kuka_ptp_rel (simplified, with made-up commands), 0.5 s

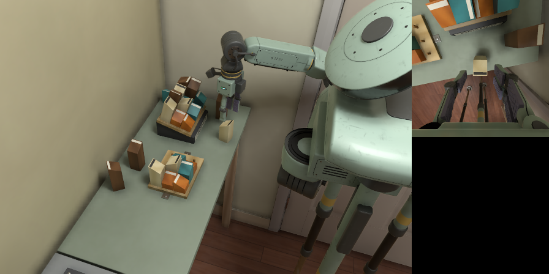R joints 107 105 -64 122 -63 103 37, 490 -241 129, 0 0 -100, -26 -96 0, 56. Torso joints 549. Base. Camera 310 713 932, 19 -70 -69, -96 -28 2

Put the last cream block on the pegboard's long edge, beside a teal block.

PTP_REL {A1 1.53, A2 1.45, A3 -3.67, A4 2.03, A5 -0.74, A6 -4.58, A7 -0.90}
